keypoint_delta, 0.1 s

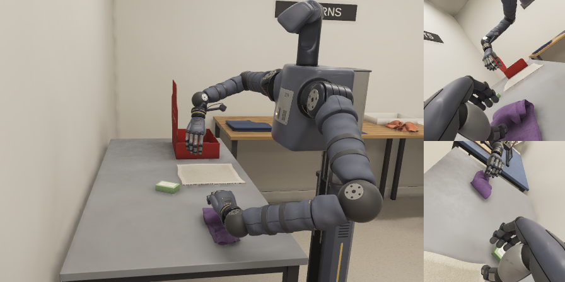R -38 434 1506, 0 100 0, -9 0 -100, 40, tips 15 19 124, 21 74 125, 4 75 126, -13 75 121, -28 76 110. L 52 522 1110, -15 71 69, 16 70 -69, 39, tips 15 -20 124, 21 -74 125, 4 -74 125, -12 -73 121, -28 -75 109. Base. Camera 586, 1 25 97, 100 -3 0

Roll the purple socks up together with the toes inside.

R500500500501500504500500495t500500500i500500500m500500500r500500500l500500500 L501472501504508486504521485t500499500i500500500m500500500r500500500l500500500 B500500500
